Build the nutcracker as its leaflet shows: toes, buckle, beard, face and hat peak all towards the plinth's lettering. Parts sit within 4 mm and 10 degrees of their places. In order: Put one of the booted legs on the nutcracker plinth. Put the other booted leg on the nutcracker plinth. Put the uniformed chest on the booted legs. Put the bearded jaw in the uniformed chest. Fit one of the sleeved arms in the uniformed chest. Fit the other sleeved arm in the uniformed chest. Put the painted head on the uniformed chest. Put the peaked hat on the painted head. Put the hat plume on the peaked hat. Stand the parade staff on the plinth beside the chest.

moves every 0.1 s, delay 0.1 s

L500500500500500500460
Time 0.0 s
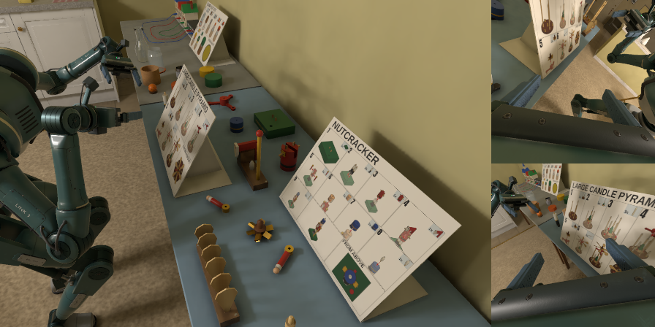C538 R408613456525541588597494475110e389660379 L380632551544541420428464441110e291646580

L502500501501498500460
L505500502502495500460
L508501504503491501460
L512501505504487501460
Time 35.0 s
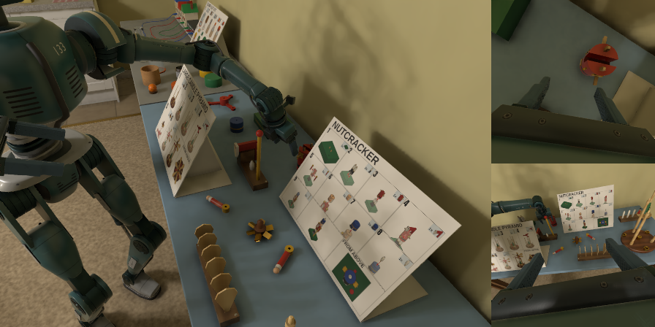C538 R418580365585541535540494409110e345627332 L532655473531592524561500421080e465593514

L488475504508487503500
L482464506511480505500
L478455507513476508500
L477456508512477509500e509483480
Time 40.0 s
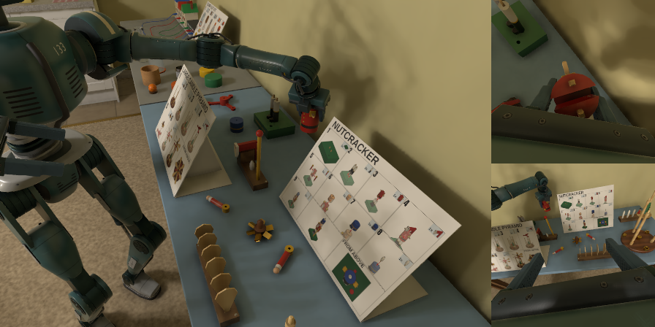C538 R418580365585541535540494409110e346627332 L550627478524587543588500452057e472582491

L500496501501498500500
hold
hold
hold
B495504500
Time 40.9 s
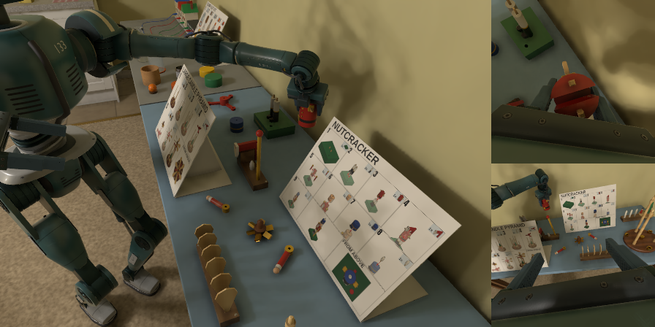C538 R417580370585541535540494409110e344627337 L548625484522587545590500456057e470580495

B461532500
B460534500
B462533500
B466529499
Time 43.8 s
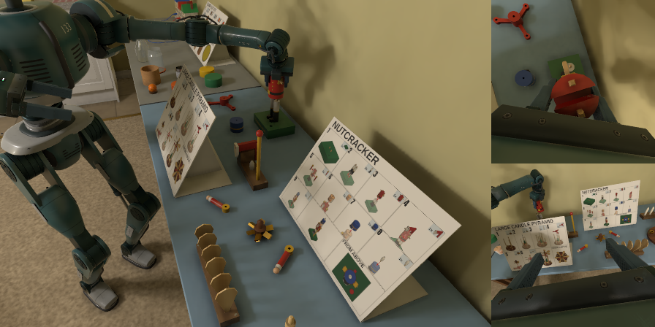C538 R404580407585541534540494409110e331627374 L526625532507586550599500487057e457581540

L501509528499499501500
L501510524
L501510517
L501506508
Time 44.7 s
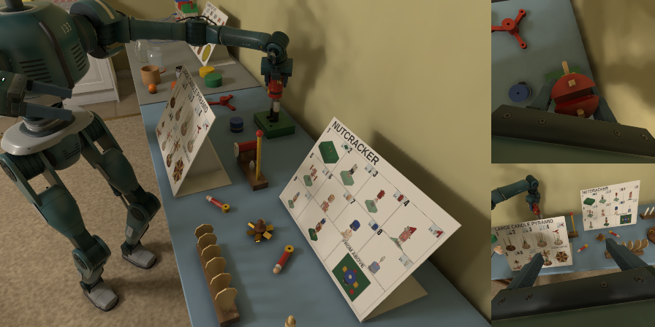C538 R404580407585541534540494409110e331627374 L527631544505587549599501488057e455583547

L501503500
L501505500
L501506499
L500506499
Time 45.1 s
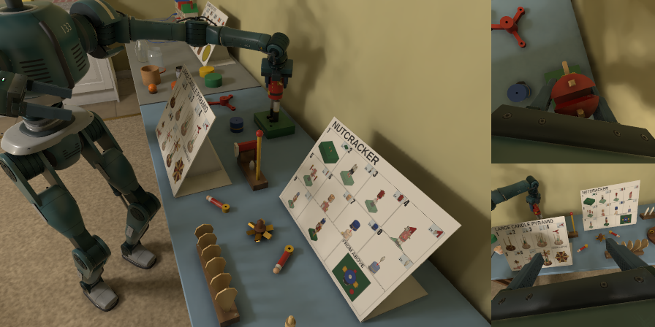C538 R404580407585541534540494409110e331627374 L527633544505588548599501488057e455584546

L500505500
L500505500
L500505500
L500504499
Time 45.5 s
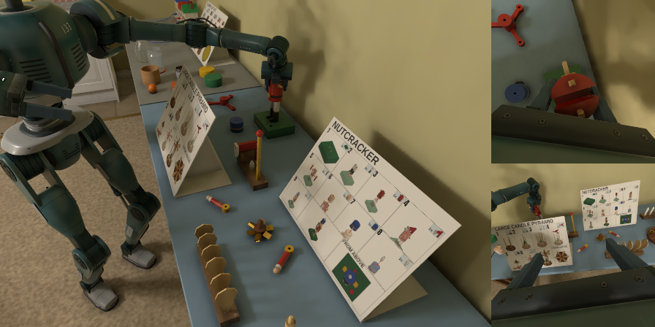C538 R404580407585541534540494409110e331627374 L527635544505588548599501488057e455585546

hold
L500503500
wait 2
L500500500
hold
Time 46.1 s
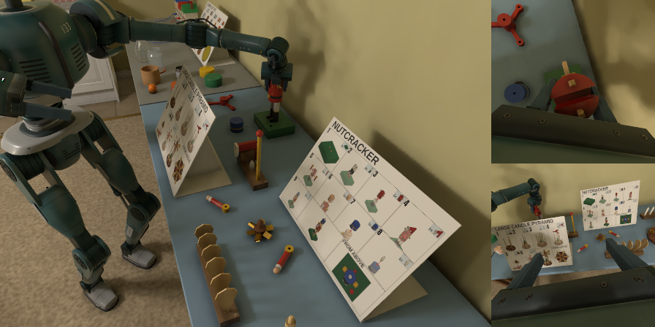C538 R404580407585540534540494409110e331627374 L527635544505587548599501488057e455585546

hold
hold
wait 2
L500501500500500500513
hold
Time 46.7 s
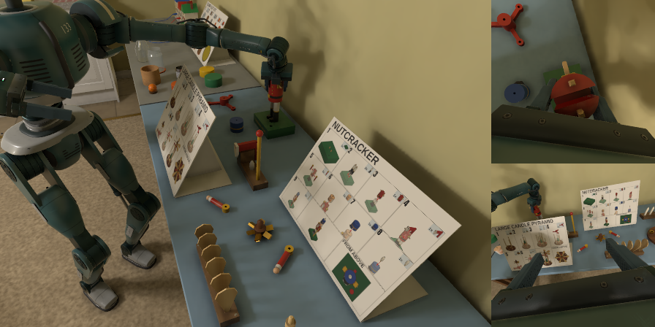C538 R404580407585541534540494409110e331627374 L527635544505587548599501488057e455585546

hold
hold
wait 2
L500495497
L499489494
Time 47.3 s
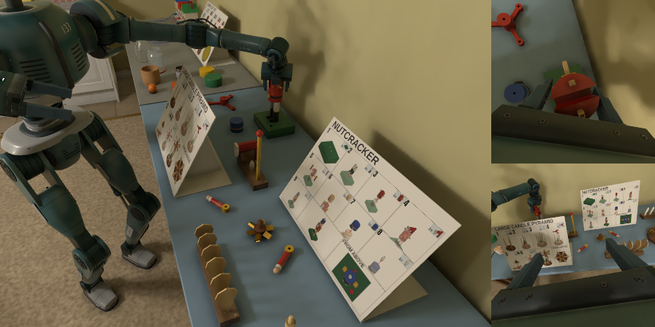C538 R404580407585541534540494409110e331627374 L527636544505587548599501488070e455585546

L499481490
L498476487
L498476485500502500500
L497479485500505500527
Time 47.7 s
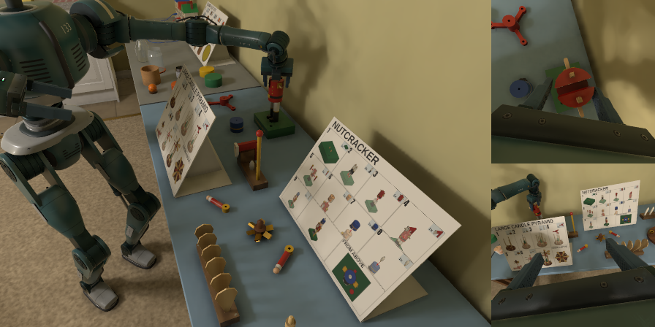C538 R404580407585541534540494409110e331627374 L527629540505588548599501488070e456582545

L495486484500512500500
L493492482500519500500
L490498479500525501500
L489500476500529501500
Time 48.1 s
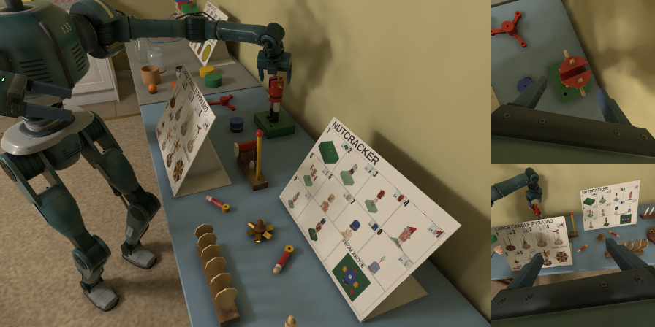C538 R404580407585541534540494409110e331627374 L525622533514587546596500471092e455581549

L488501474500532500500
L487501474500533500500
L487500473500534500500
L487500473500533500500
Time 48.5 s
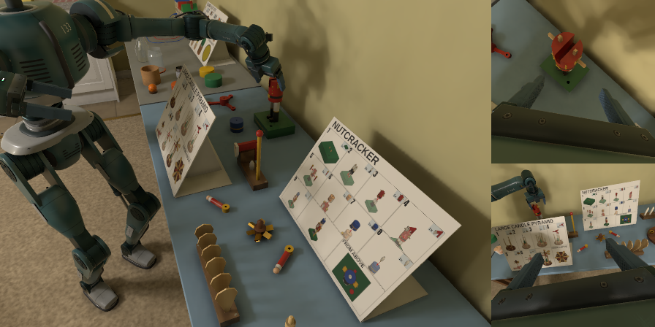C538 R404580407585541534540494409110e331627374 L520622523533587536573500432097e452581558

L486502473500533500500
L486504473500533501500
L487509475500534501500
L488515476500534500500
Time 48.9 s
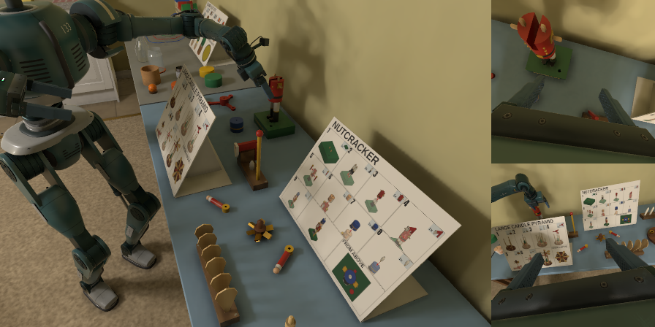C538 R404580407585541534540494409110e331627374 L514623511546587517532501405097e449582565

L488519478499533500500
L488519477499533500500
L487519478499534500500
L486519478500534500500
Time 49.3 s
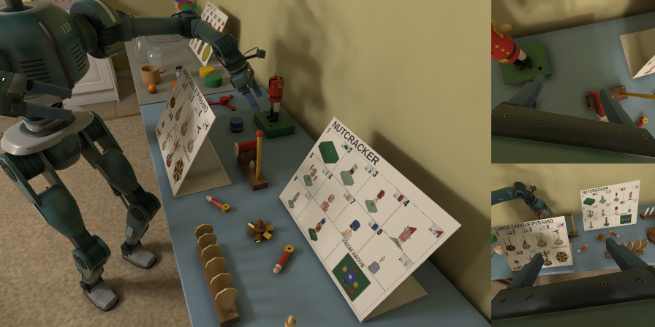C538 R404580407585541534540494409110e331627374 L509630501549587492483500401097e445584570

L485519478500534500500e496500506
L486518478500533500500
L486518480499533500500
L485519480499532500500
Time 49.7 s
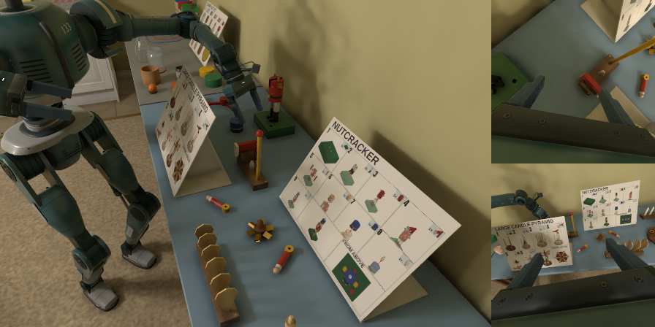C538 R404580407585541534540494409110e331627374 L503638492539587470439501421097e444584573

L487517483500529500500
L488514484500526500500
L490511488500520500500
L493508492500515500500
